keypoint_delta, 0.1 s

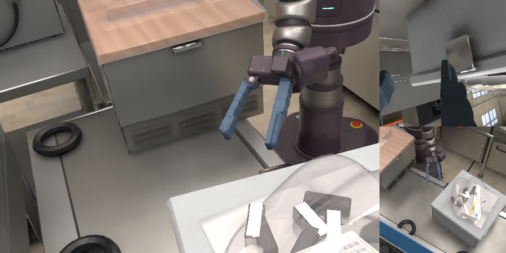R 81 569 695, -34 50 -80, 92 -2 -40, 79. Camera 1392, -8 59 80, 99 13 0

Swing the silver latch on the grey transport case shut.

R498482539473500509530497487
